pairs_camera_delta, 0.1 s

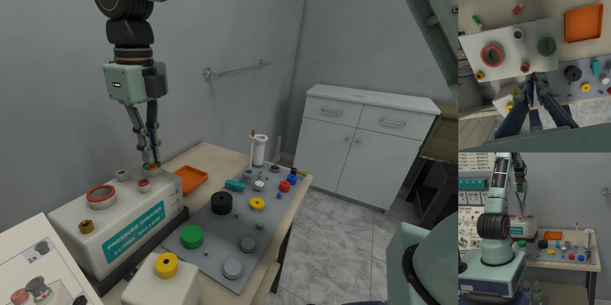R -171 0 481, -2 88 47, 44 -42 80, 5. Base. Camera 1232, 3 -88 -47

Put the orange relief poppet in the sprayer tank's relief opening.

position x=-54 y=-14 z=+11 rotation rx=+0.3 ry=-0.3 rz=+0.1 grip=-5 | base forward=+0 left=+0 turn_left=+0.0
